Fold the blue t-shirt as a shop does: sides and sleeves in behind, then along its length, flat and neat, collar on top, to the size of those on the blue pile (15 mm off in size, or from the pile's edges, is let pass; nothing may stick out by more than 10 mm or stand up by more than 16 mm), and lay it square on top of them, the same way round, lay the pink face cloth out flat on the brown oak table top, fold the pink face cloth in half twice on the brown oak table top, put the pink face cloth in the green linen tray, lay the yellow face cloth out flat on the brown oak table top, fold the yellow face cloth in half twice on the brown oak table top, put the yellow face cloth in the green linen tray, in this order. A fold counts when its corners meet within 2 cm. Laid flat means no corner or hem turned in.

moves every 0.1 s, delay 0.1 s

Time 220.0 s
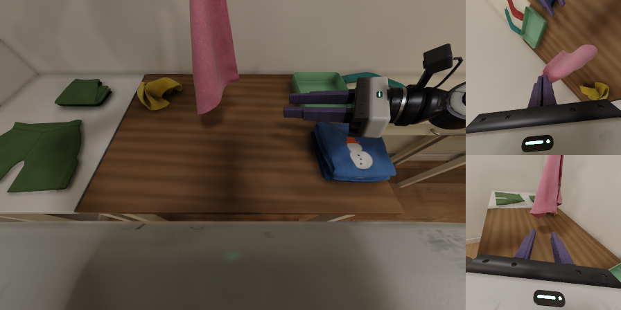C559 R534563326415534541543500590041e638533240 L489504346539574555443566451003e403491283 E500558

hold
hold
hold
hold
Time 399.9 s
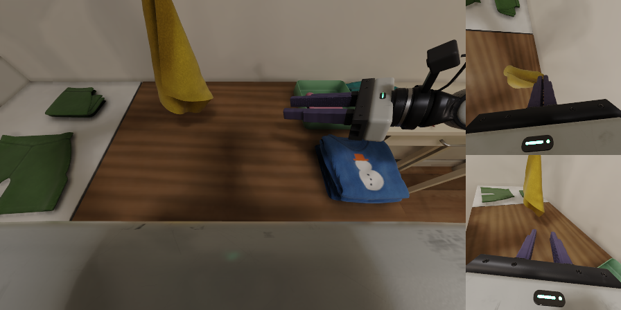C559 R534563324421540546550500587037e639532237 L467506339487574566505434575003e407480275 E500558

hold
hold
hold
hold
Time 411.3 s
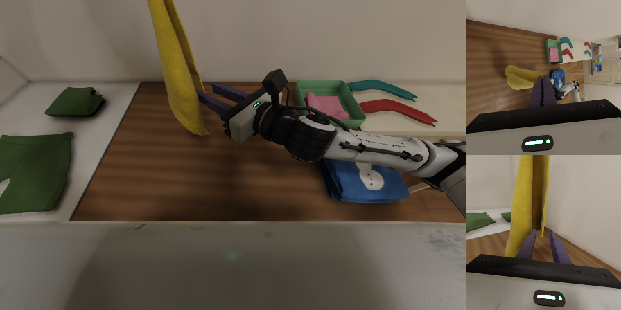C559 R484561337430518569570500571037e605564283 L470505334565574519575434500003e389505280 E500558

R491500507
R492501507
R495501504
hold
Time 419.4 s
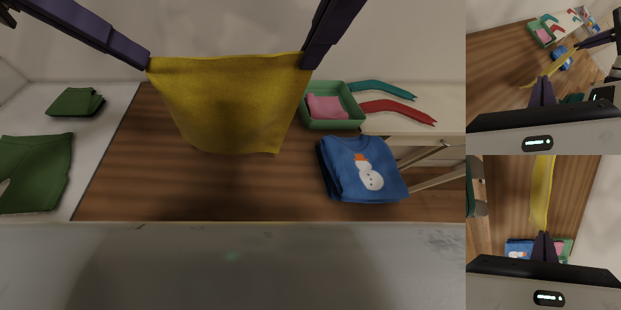C559 R528529309500595531501469595003e599488281 L470529309572568515563443447003e371524261 E500558

hold
hold
hold
R500500499499499500500 L500500499
R500501492495499500500e500495496 L500501492499499500500
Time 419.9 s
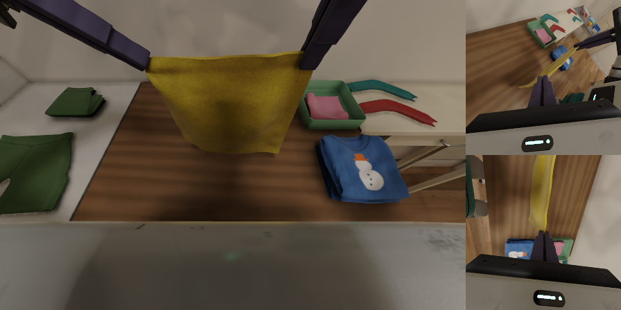C559 R528529309500595531501469595003e599488281 L470529309572568515563443447003e371524260 E500558

R500502482491500500500e500492493 L500502482497498500500
R500504473489500500500e500494495 L499504473496498500500
R500506467488500500500e501498498 L499506467495498500500
R500508465488500500500e501501500 L500508466495498500500
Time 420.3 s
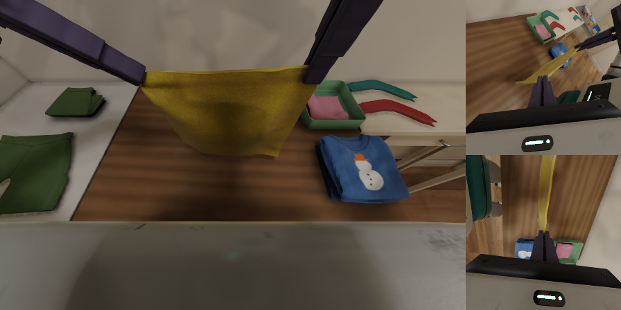C559 R528531298500599516500484599003e600486279 L470531298572568514565441453003e368524253 E500558

R500510466489500500500e502503501 L500510467495498500500
R500511472491500500500e502503501 L500510472495498500500
R500512479494500500500 L499511479495498500500
R500512488495500500500 L499512489495497500500
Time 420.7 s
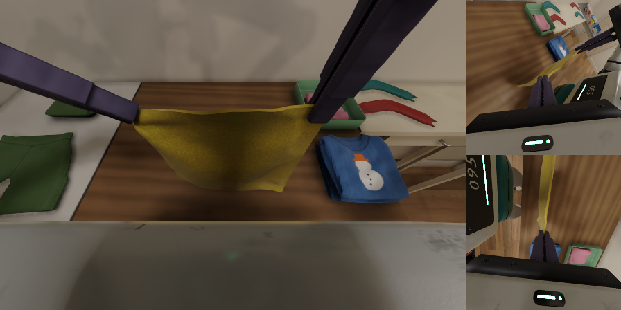C559 R528536285500600504500496600003e601487279 L470536286571569512567438460003e365526244 E500558

R500512498496500500500 L500513498495497500500
R500513510497500500500 L500513509495498500500
R501514520497500500500 L500513520495497500500
R501515529 L500515530495497500500
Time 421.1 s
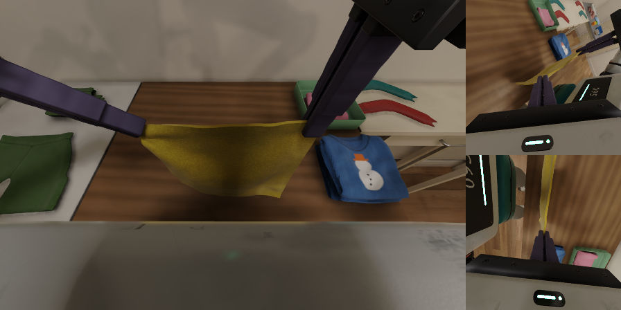C559 R528541287500600499500501600003e601490281 L470541288571570509568435466003e365527244 E500558

R500517535498500500500 L500517536496497500500
R500522538498500500500e495514512 L500521538496497500500
R500526539498500500500e495514511 L500525539496496500500e506503519
R501530538499500500500 L500530538496496500500
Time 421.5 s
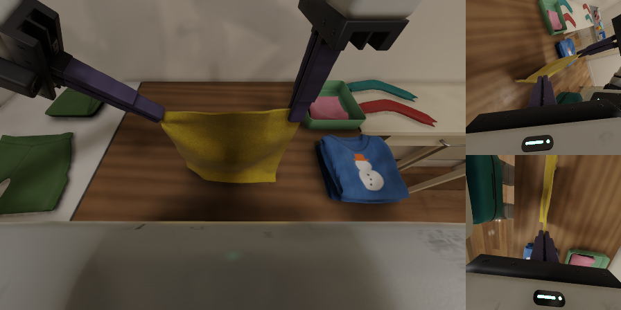C559 R528550303500600494501506600003e599496286 L470550303571570506569432474003e367529253 E500558

R501534537499500500500 L500533537496496500500
R500536536498500500500 L500536536496496500500
R500537535498500500500 L500536535496497500500
R500537534499500500500 L500536534496497500500
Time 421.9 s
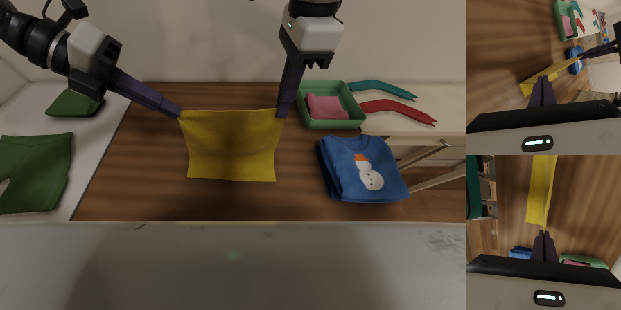C559 R528565319500600490500510600003e596505292 L470565320571570505570431482003e371532262 E500558

R500537534499500500500e489518511 L500537534496496501500
R500537534498500500500e486517511 L500536534497496501500
R500535534498500501500e484518511 L500535534496496500500
R500533533 L499533533496496500500
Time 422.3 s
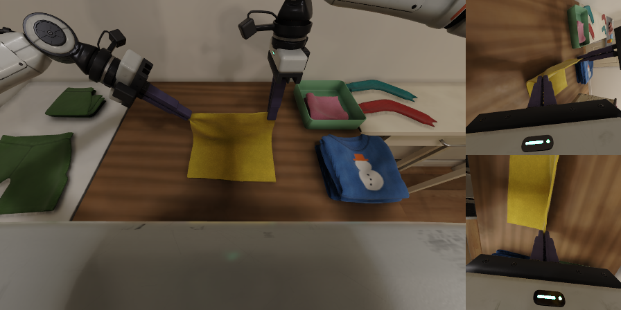C559 R529583335500599486500514599003e588516299 L470583337571571503571430491003e378539274 E500558

R500531532499500500500 L499531532496497500500e517508520
R500527530498500500500 L500526530496497500500e518508519
R500523528498500500500 L500521528496496500500e519508519
R500518525499500500500 L500518524496496501500
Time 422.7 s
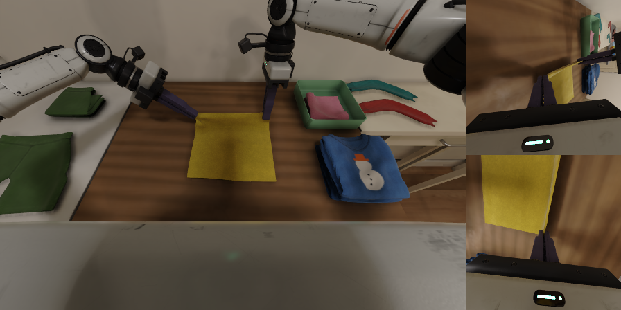C559 R529594347500598483500517598003e581522303 L470594348571570501571429498003e385543281 E500558

R500513522499500500500 L500514521496497501500
R500509517499500500500 L500510517496497500500
R500506514499500500500 L500506514496497500500
R500503511 L500503510
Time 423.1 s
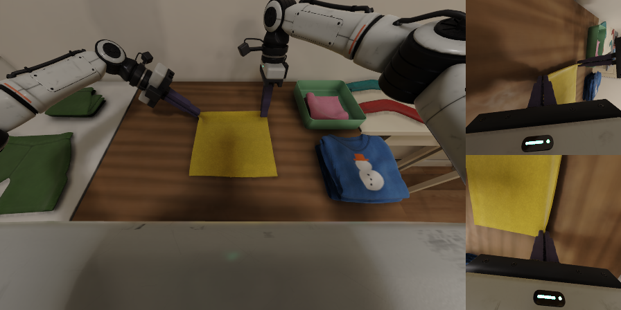C559 R529600356500598480500520598003e570528305 L470600357571571499571429506003e393545288 E500558

R500502507 L500501507
R500501504 L500500505500499500500
R500500503 L500500503
hold
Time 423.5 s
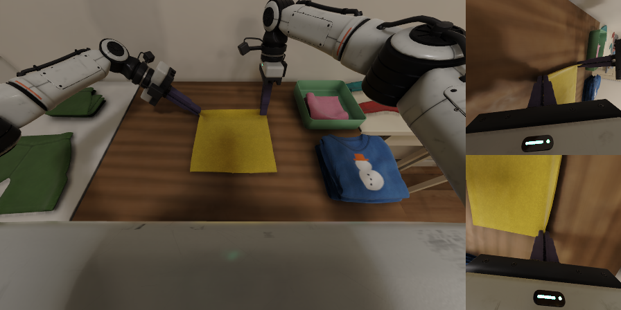C559 R529601359500598480500520598003e563530306 L470600360571571500571430508003e396546290 E500558

hold
R500500500499500500500
hold
hold
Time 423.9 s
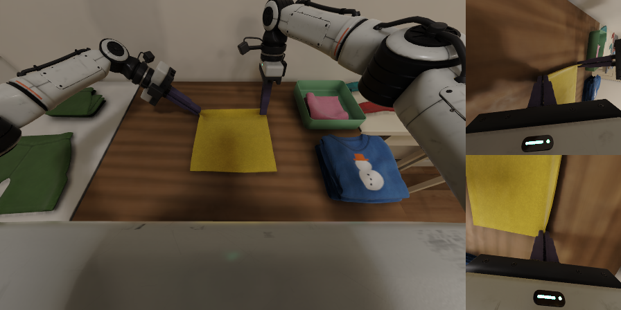C559 R529601359500598479500521598003e563530306 L470600360571571500571430508003e396546290 E500558

R500500500500500500510 L500500500500500500510
R500500500500500500506 L500500500500500500505
hold
hold
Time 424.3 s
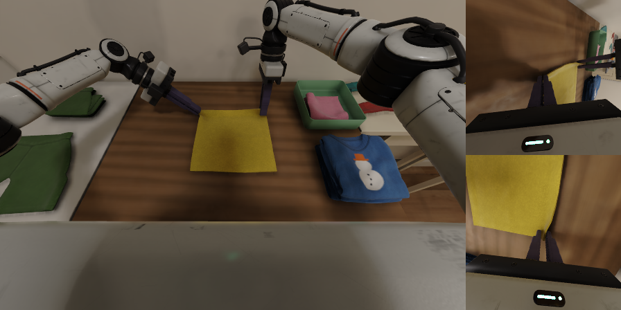C559 R529601359500598479500521598013e562530306 L470600360571571500571430508003e396546290 E500558

hold
R500500500500500500497
hold
R500500500500500500505
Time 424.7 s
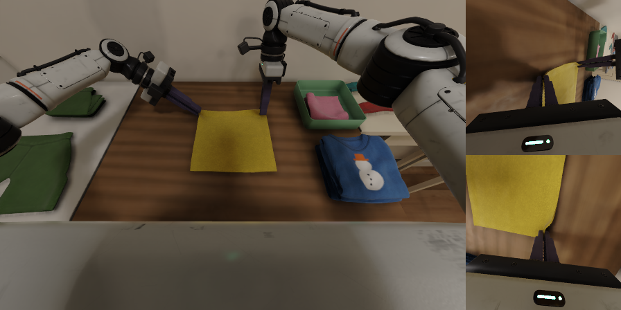C559 R529601359500598479500521598003e562530306 L470600360571571500571430508006e396546290 E500558

R500500500500500500511 L500499501500500500508
hold
hold
hold
hold
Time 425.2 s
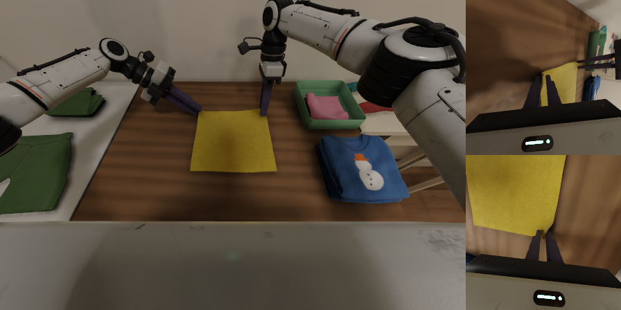C559 R529601359500598479500521598014e562530306 L470600360571571500571430508014e396546290 E500558

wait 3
R500499501 L499500500
R500498504502500500500 L496499500
R500497506503500500500 L492497500
R500497508504500500500 L491497500
R500497509504500500497 L491497501
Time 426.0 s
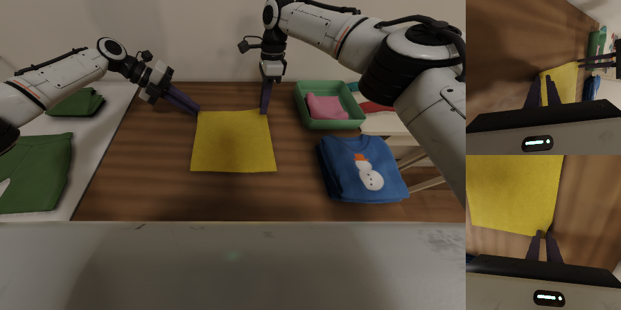C559 R529600361500598482500518598014e562530306 L468599360571571500571430508014e396546290 E500558

R500497508504500500493 L491497501
R500497508504500500500 L492497501
R501495506 L494497501
R500494503502500500505 L497496500
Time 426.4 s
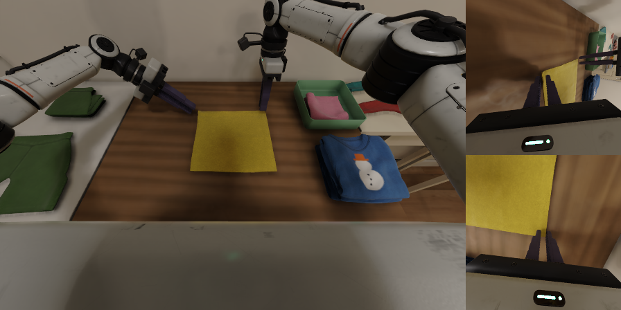C559 R529599364500599488500512599013e563528306 L464598361571571500571430508014e395545289 E500558

R500493501502500500500 L498495500
R501491501502500500516 L499495500500499501500
R500491501502500500500 L499495501498495502500
R500492500502500500505 L499495501496490504500
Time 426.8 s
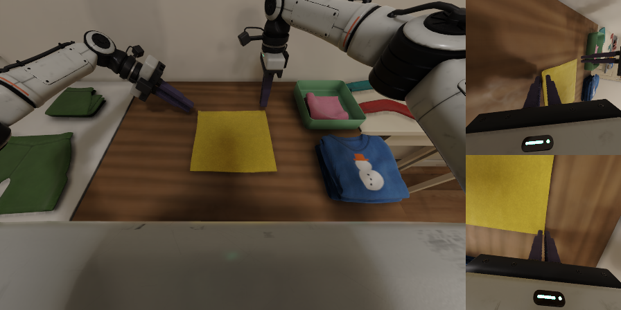C559 R529596365500600491500509600017e565526306 L463596361570571500571430508014e394544289 E500558

R500491500502500500500 L499495500495488506500e493488497
R500491500502500500503 L499496500494488506503e495487498
R500492498502500500500 L499496501494487506500e497487500
R500494496502500500500e510490498 L499496501494487506500
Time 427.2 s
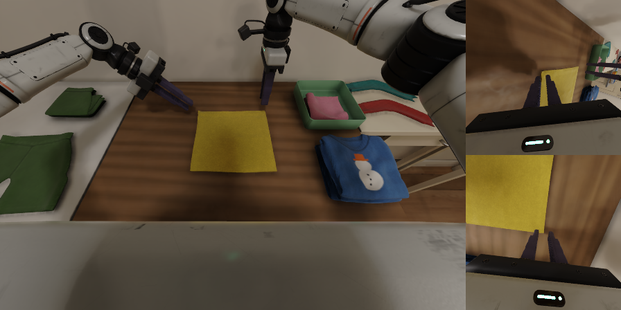C559 R529592365500600494500506600025e568524305 L463594361564576506573437525014e391540287 E500558

R500499496e508494498 L500495501494487506500
R500504497501500500500 L500496501494486507500
L501497501494486507500
L501496501494486507500
